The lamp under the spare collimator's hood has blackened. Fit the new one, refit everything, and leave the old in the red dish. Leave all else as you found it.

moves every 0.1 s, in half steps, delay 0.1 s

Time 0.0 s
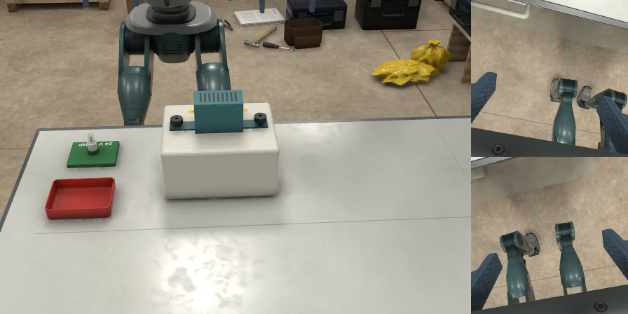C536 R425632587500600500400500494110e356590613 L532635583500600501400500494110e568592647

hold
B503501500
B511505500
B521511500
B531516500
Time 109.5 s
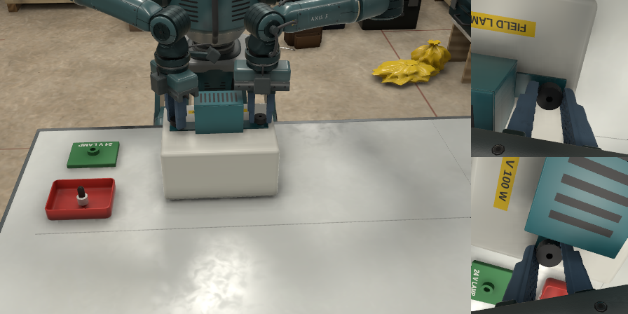C536 R469664505500600500561500421025e405596540 L514665507500600500600500502025e578612546

hold
R500500500500504500500 L500500500500502500500
R500500500500518500500 L500500500500518500500
R500500500500534500500 L500500500500534500500
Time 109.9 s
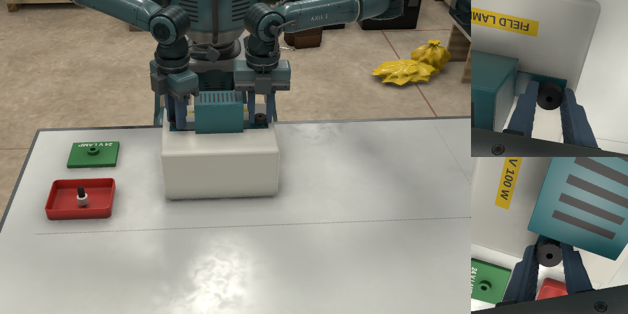C536 R469664505500600500559500419025e405596540 L514665507500600500600500501025e578612546

R500500500500540500500 L500500500500540500500
R500500500500538500500 L500500500500536500500e500498500
R500500500500524500500 L500500500500522500500
hold
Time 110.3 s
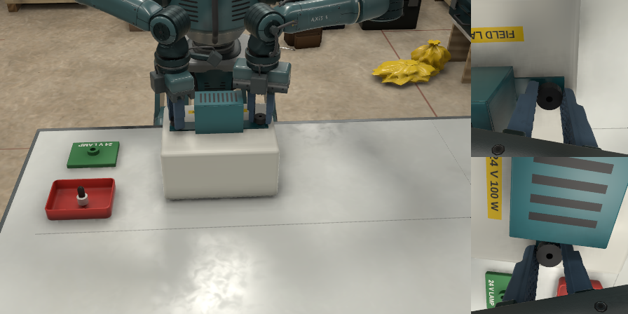C536 R469664505500600500537500407025e405594540 L514665507500600500597500476025e578612546

L500500500500504500500
hold
hold
R500500500500502500510 L500500500500502500510
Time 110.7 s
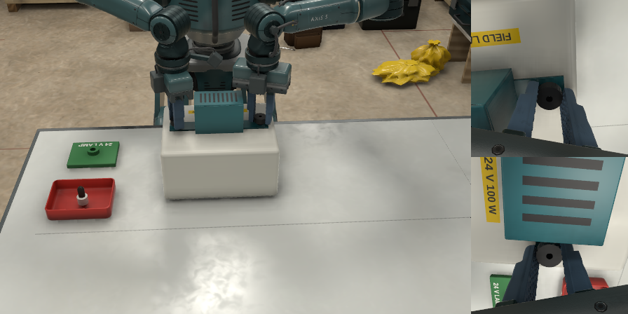C536 R469664505500600500535500407025e405594540 L514665507500600500596500474025e578612546

R500500500500502500508 L500500500500502500508
L500500500500500500500
hold
R500494500 L500494500
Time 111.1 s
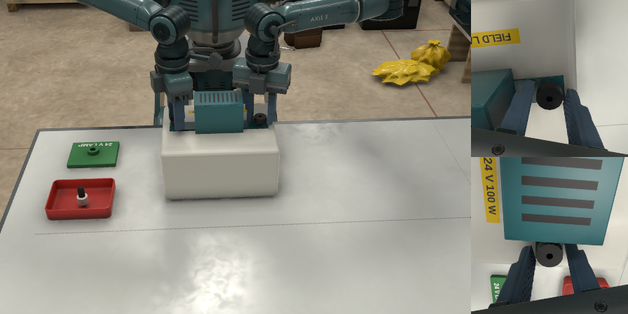C536 R469664505500600500535500406033e405594540 L514665507500600500596500473033e578612546

R500472500 L500472500
R500444500 L500444500
R498420501 L500420500
R495408504e502460521 L503410505e494456510
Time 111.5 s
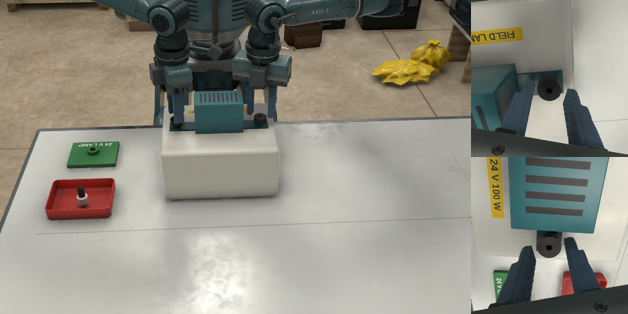C536 R469656505500600500535500406033e405590542 L514657507500600500596500473033e578608546

R487416515 L511418517e503456516
R478432528500500500510 L519432531500500500510
R467446538 L529446542
R462450545500500500521 L533452551500500500519
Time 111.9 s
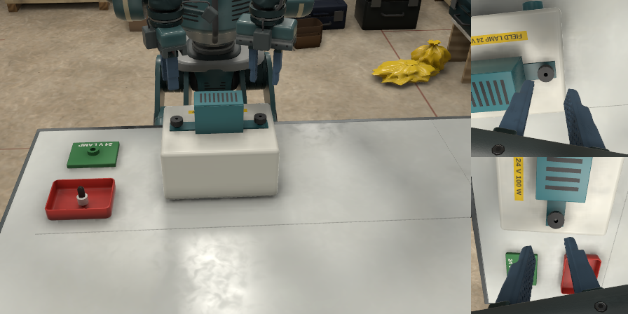C536 R465639509500600500535500406041e400584549 L517640512500600500596500473043e581600551

R459452549 L534454552
R462456545501500502528 L532456549500500500528e533474535
R470464534 L527464538e525472533
R479476526 L519476526502500499500
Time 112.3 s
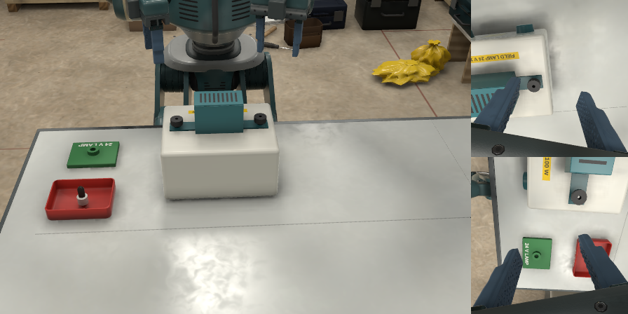C536 R457629519500600499535500406071e392581556 L524630523499600499596500473071e588595558

R490488511 L511490513
L502498504
R500500500
hold
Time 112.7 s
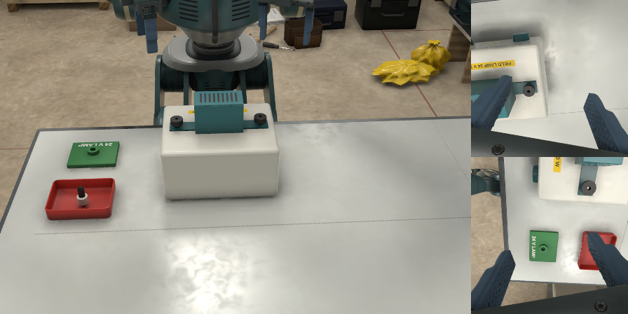C536 R455626522500600500535500406079e390580558 L526628525500600500596500473080e589595559

hold
hold
hold
hold
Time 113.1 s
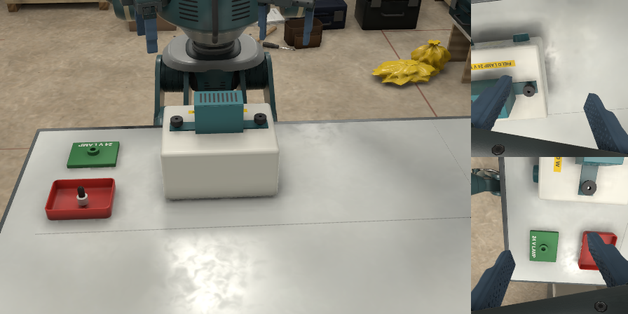C536 R455627522499600500535500406079e390580558 L526628525500600500596500473080e589595559

hold
hold
hold
hold
